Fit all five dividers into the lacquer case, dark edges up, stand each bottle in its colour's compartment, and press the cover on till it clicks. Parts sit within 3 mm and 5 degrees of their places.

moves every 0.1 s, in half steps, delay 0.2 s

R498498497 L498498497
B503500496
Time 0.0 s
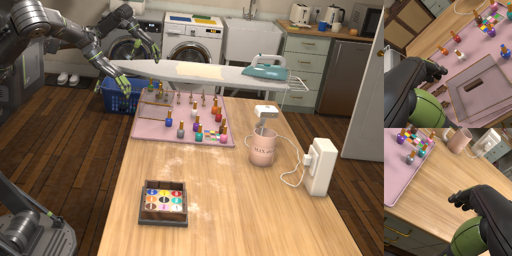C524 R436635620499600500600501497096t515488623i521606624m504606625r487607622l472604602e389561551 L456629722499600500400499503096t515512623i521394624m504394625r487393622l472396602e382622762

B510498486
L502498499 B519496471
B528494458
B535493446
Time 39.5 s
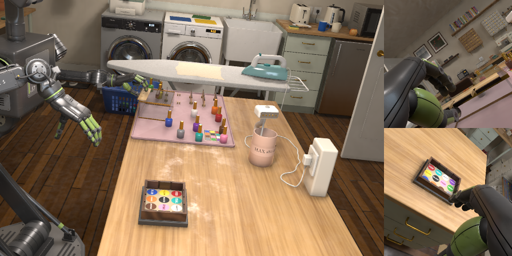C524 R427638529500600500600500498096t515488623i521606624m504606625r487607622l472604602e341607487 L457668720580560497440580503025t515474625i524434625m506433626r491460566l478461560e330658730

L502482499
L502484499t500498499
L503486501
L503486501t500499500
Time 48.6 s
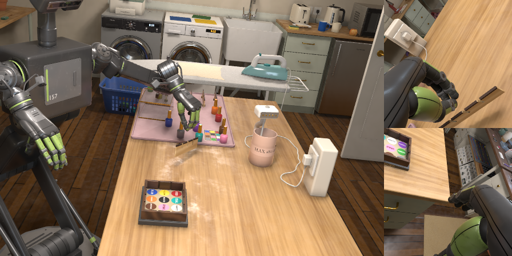C524 R414638498500600500591500458096t515488623i521606624m504606625r487607622l472604602e318607495 L509657596507600499415506553000t515458624i523449624m507450624r490457556l478458551e485646677

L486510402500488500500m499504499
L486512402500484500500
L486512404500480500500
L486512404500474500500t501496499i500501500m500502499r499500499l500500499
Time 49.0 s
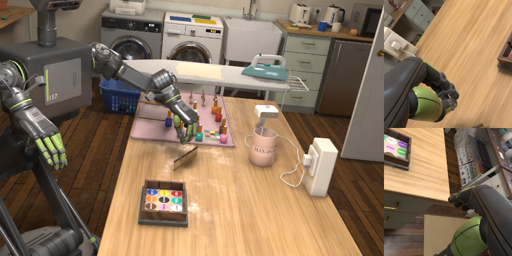C524 R414639498500600500591500458096t515488623i521606624m504606625r487607622l472604602e318607495 L506660573506600500411505545000t515457624i523449625m506450625r490457556l478458551e487648652

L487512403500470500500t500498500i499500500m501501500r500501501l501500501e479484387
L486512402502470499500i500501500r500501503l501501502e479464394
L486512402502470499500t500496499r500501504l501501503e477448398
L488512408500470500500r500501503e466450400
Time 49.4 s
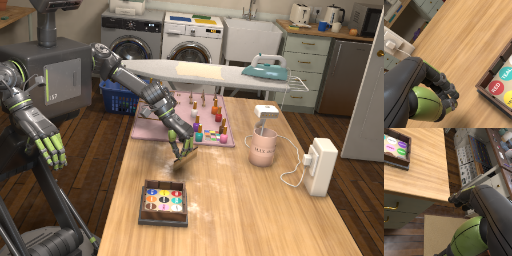C524 R413638498500600500591500458096t515488623i521606624m504606625r487607622l472604602e318607495 L504663551506600503403505525000t515459624i523449625m506450625r490458557l478458552e483644627

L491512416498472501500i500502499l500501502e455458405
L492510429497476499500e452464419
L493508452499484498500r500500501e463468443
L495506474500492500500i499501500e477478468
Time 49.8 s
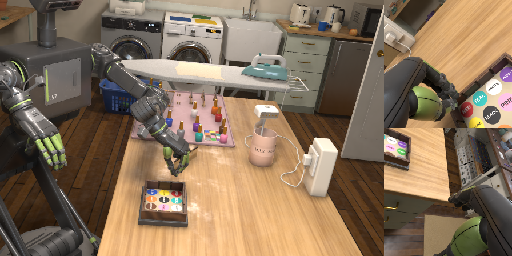C524 R413639498500600500591500458096t515488623i521606624m504606625r487607622l472604602e318607495 L502666534505600505400504506000t515459624i524449625m507450625r490458560l478460554e474634607

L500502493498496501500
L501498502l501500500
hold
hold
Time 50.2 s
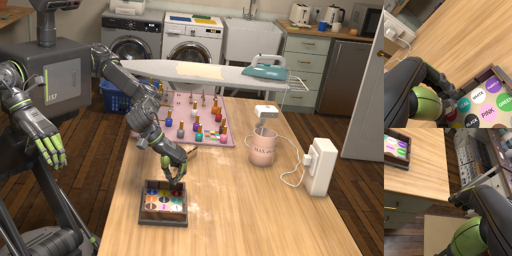C524 R414638498500600500591500458096t515488623i521606624m504606625r487607622l472604602e318607495 L501667528505600505400505500000t515459624i523449625m507450625r490458560l478460555e471631603

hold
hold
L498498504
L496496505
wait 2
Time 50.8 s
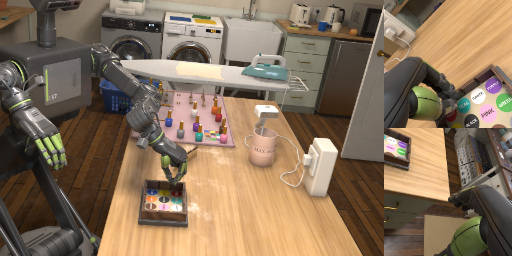C524 R413639498500600500591500458096t515488623i521606624m504606625r487607622l472604602e318607495 L501667528505600505400505500000t515459624i523449625m507450625r490458560l479460555e471631603

L503498515500502500500
L504500528499506498500t500498499i500499500m500499499r500501501l500500501e526502529
L508502549499510498500t500505500i501493500m500493500r500501503l500500502e544502553
L511502572498514501500t500512500i501491500m501487500r500501505e552514576
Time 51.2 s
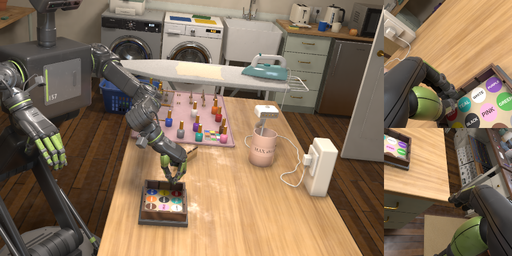C524 R413639498501600500591500458096t515488623i521606624m504606625r487607622l472604602e318607495 L501667530505600504400505501000t515459624i523449625m507450625r490458560l479460555e474632606

L513506589498518501500t500513500i500487500m500487500r500501505l500500502e553524597
L515506597499520498500r500500502l500500502
L516508602500522500500m499496500r500500501
L516508602498522501500
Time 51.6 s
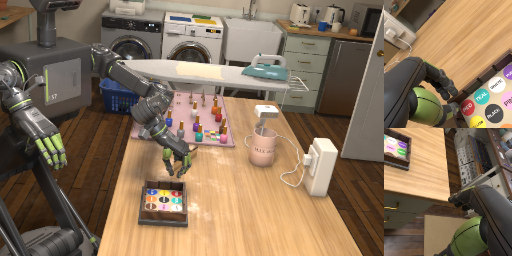C524 R414638498500600500591500458096t515488623i521606624m504606625r487607622l472604602e318607495 L504668548507600502401506515019t515470624i524436625m507436625r490460566l478460557e485636627

L515508600498522501500l500500501
L515506600500522500500e514502622
L516506599499520498500l500501501e506494623
L516508599498520501500e493500621
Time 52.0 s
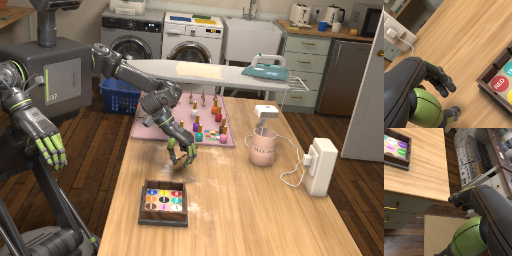C524 R414638498501600500591500458096t515488623i521606624m504606625r487607622l472604602e318607495 L507670568507600500405506529022t515472624i523434625m506435625r490460566l478460558e490639653

L516508599498522501500l501501501
L515510597497522499500
L514510588497518499500
L510514574498514501500
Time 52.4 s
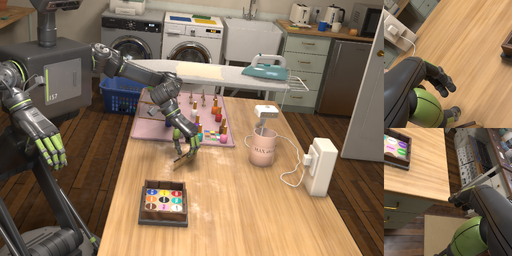C524 R414639498501600500591500458096t515488623i521606624m504606625r487607622l472604602e318608495 L510672589507600497411508545022t515472624i523434625m506435625r490460566l479461560e487638681

L507516551500510500500
L503514527500506500500
L502508511
L500502504
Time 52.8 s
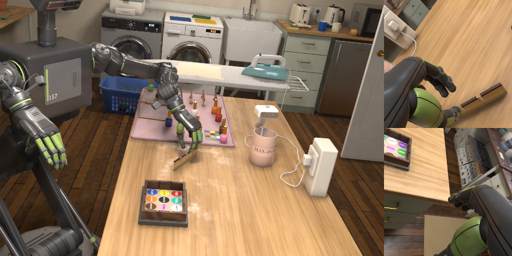C524 R414638498500600500591500458096t515488623i521606624m504606625r487607622l472604602e318607495 L513676603507600496416508553022t515472624i523434625m506435625r490460566l479461560e481634695

hold
hold
L499504498
L498512494
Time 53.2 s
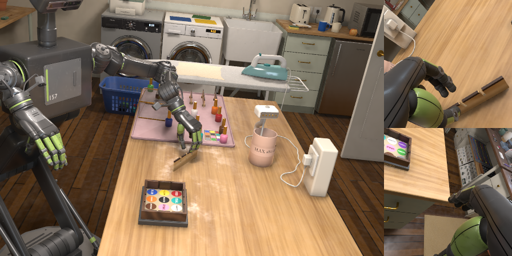C524 R414638498500600500591500458096t515488623i521606624m504606625r487607622l472604602e318607495 L513676604507600496416508554022t515472624i523434625m506435625r490460566l479461560e481634696

L498522494
L498526497
L499524498t500496499i500502499m500502499l500500499
L500516500t500497500i500503500m500502500l500499500
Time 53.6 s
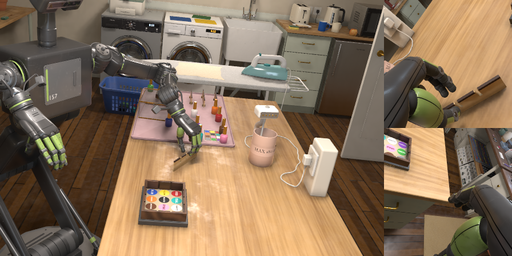C524 R414638498500600500591500458096t515488623i521606624m504606625r487607622l472604602e318607495 L513682602507600496416508554022t515472624i523434625m506435625r490460566l479461560e481636695

L499508503t500497500i500502500m500501500l500500499
Lt500494499i500503500m500502500r500500498l500500498
L498498501t500501500i500499500m500499500r499500500l500501500
Lt500498500i500502500m500502500l501500500
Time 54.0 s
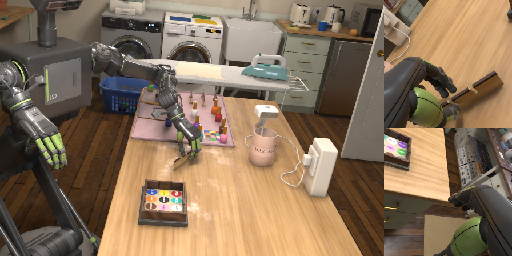C524 R414638498500600500591500458096t515488623i521606624m504606625r487607622l472604602e318607495 L513684602507600496416508553015t515467624i523437625m506437625r490460565l479461559e481637695

Lt500499501i500504501m500504501r500500501l500500501
Li500504500
Lt500497500i500505500m500505500
Lt500496500i500506500m500506500
Lt500496500i500505500m500506500
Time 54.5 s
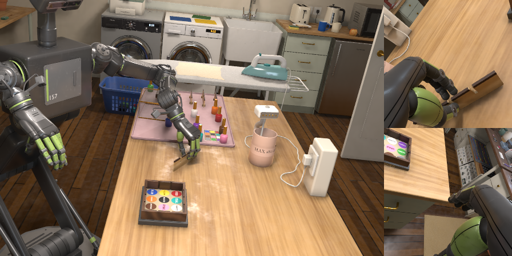C524 R414638498500600500591500458096t515488623i521606624m504606625r487607622l472604602e318607495 L513684602507600496416508553009t515465624i524441625m506441626r490460566l479461559e481637695

Lt500496500i500506500m500505500
Lt500496500i500505499m500505499
Lt500497499i500503499m500502499
Lt500492497i499503498m500503498r500500498l500499498
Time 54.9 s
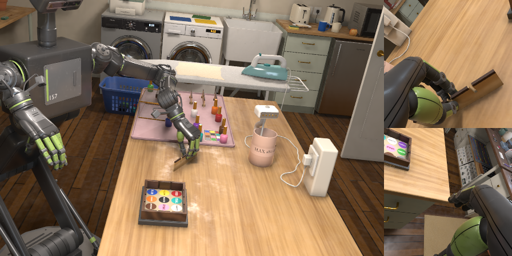C524 R414638498500600500591500458096t515488623i521606624m504606625r487607622l472604602e318607495 L513683602507600496416508553001t515463625i524447626m506447626r490460566l479461559e481637694

Lt501488495i498504498m499504497r500500497l501500497
L498492501l501499497
L498486501t501489496i499506498m499506497r500500497l501499498
L499478503r500500497l501499498
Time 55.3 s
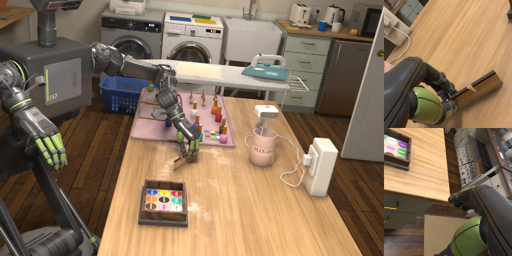C524 R414638498500600500591500458096t515488623i521606624m504606625r487607622l472604602e318607495 L513683602507600496416508553000t515461624i523447625m506447625r490460563l479460556e481637694

L499472503m500505498l500500498
L498472501r500500497l500500498
L498476501
Li498506498r500499497l500499498
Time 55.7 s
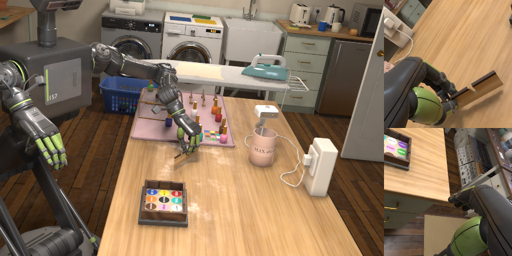C524 R414638498500600500591500458096t515488623i521606624m504606625r487607622l472604602e318607495 L513678602507600496416508553000t515461624i524447625m506447625r490460560l479460554e481636695

hold
L498498501
Lr499499499l500499498
hold
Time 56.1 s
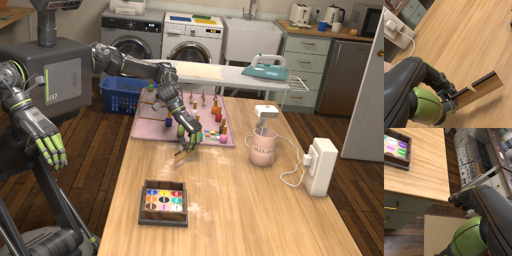C524 R414638498500600500591500458096t515488623i521606624m504606625r487607622l472604602e318607495 L513677603507600496416508553000t515461624i524447626m506447625r490459557l478459552e481635694

hold
L500498500r500499499
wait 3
L497486499
L497470495
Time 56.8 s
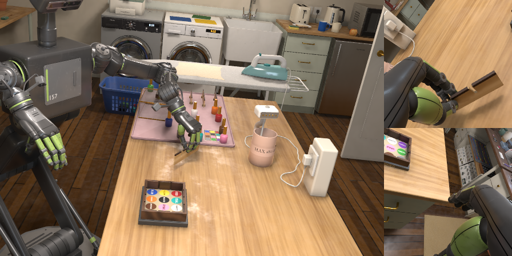C524 R414638498500600500591500458096t515488623i521606624m504606625r487607622l472604602e318607495 L513676602507600496416508553000t515461624i524447626m506447625r490458556l478458551e482635694

L495456474500494500500
L491450453500488500500e531498437
L487458428500482500500
L483474408502478499500
